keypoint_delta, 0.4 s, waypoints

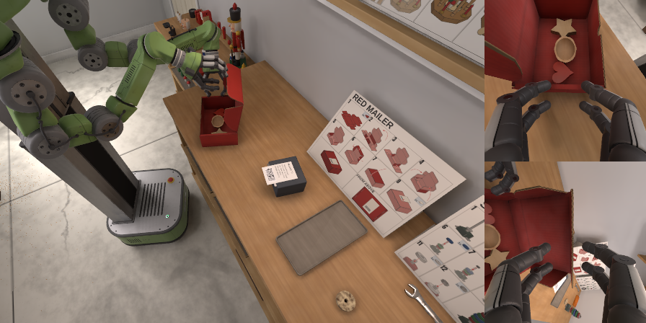R -105 609 799, 82 57 5, 57 -82 3, 48, tips 18 -29 146, 18 34 146, -18 35 146, -18 -29 146. L -151 790 930, 4 84 -54, -100 1 -5, 45, tips 19 32 146, 18 -30 145, -18 -31 146, -18 32 146. Base. Camera 870, -3 82 57, 100 4 0

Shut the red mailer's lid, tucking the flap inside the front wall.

R545441525448531496467560499t500500500i500496500m500496500r500500500 L499510501496500501505501503t499500501i500499501m500500500r500500500 B500500500
